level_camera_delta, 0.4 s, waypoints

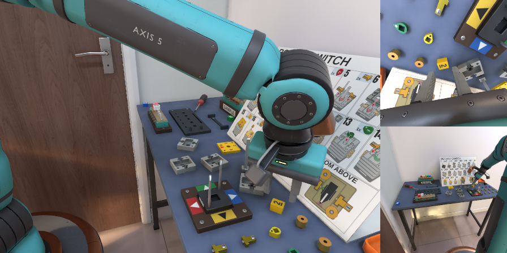R 173 288 346, 17 95 26, -84 0 55, 36. Camera 1119, 0 40 91, 100 0 0

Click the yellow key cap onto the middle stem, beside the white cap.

R501533502500499500500
